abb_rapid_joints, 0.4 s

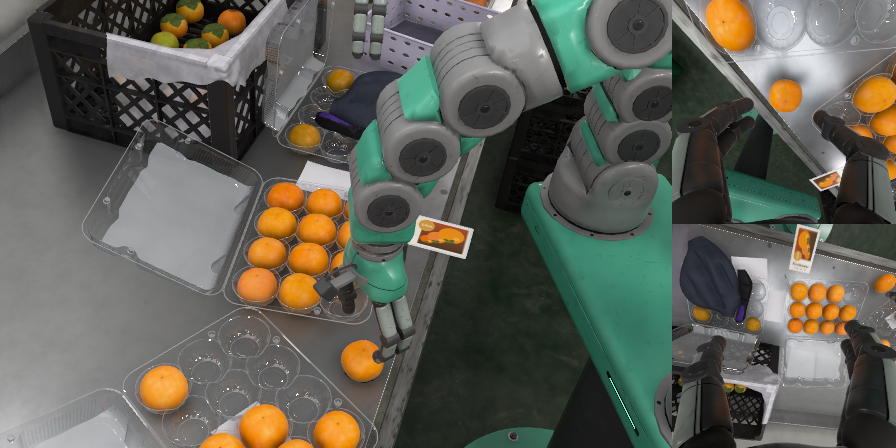R joints 7 1 1 20 -2 33 -85, 455 -279 335, 0 0 -100, 23 97 0, 126, tips 0 -75 146, 12 74 147, -12 74 147. L joints -11 6 -9 26 20 20 121, 504 64 97, 0 1 -100, 41 -91 -1, 66, tips 0 42 146, 12 -41 147, -12 -41 147. Camera 680 653 866, -15 -70 -70, -99 16 5
T_ROB_R: MoveAbsJ [7.1,0.9,1.2,19.5,-2.4,33.1,-84.6], vmax, fine, tool0;
T_ROB_R: g_MoveTo 126.1;
T_ROB_R: Set_thumb [0.0,-74.9,145.6];
T_ROB_R: Set_index [11.5,73.6,146.7];
T_ROB_R: Set_middle [-11.5,73.6,146.7];
T_ROB_L: MoveAbsJ [-11.4,5.5,-9.2,26.1,20.2,20.0,120.5], vmax, fine, tool0;
T_ROB_L: g_MoveTo 65.9;
T_ROB_L: Set_thumb [0.0,42.0,145.7];
T_ROB_L: Set_index [11.5,-41.0,146.8];
T_ROB_L: Set_middle [-11.5,-41.0,146.8];

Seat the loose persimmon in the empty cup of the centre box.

T_ROB_L: MoveAbsJ [-11.6,5.6,-9.4,26.4,21.0,19.6,121.4], vmax, fine, tool0;
T_ROB_L: g_MoveTo 79.8;
T_ROB_L: Set_thumb [0.0,49.0,145.7];
T_ROB_L: Set_index [11.5,-48.0,146.8];
T_ROB_L: Set_middle [-11.5,-48.0,146.8];
